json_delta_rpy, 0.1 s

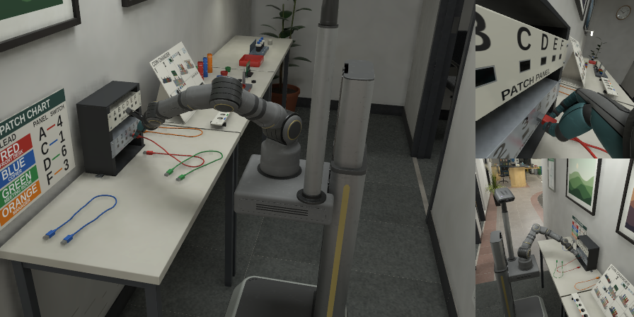R 596 -62 97, 60 -3 -80, 4 -100 6, 2, tips 14 29 104, 13 50 105, 5 38 53. Base. Camera -102 1437 797, 19 -88 -44, -98 -22 2

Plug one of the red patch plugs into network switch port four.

{"arm": {"position": {"x": 1.7, "y": 0.6, "z": -0.3}, "grip": 0.00, "thumb": {"thumb_x": 0.0, "thumb_y": 1.3, "thumb_z": -0.1}}}
